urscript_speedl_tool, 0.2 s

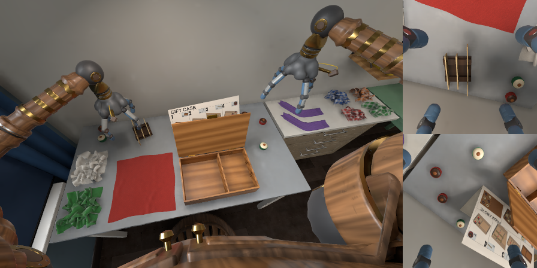R 387 495 562, 0 100 0, -98 0 -19, 195, tips 0 -110 179, 109 0 179, 0 109 179, -109 0 179. L -390 624 489, 0 100 0, -30 0 -95, 157, tips 0 91 179, 86 0 179, 0 -86 179, -86 0 179. Base. Camera 910, 0 83 56, 100 0 0

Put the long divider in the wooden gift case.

speedl(in_tool([0.000, 0.000, 0.000, 0.00, 0.00, 0.00]), a=5) # right
rq_move(0) # right
set_thumb([0.000, 0.000, 0.000]) # right
set_index([0.000, 0.000, 0.000]) # right
set_middle([0.000, 0.000, 0.000]) # right
set_ring([0.000, 0.000, 0.000]) # right
speedl(in_tool([-0.031, -0.035, 0.034, 0.00, 0.00, 0.00]), a=5) # left
rq_move(72) # left
set_thumb([0.000, -0.030, 0.000]) # left
set_index([-0.035, 0.000, 0.000]) # left
set_middle([0.000, 0.035, 0.000]) # left
set_ring([0.035, 0.000, 0.000]) # left
set_base([0.000, 0.000, 0.00])
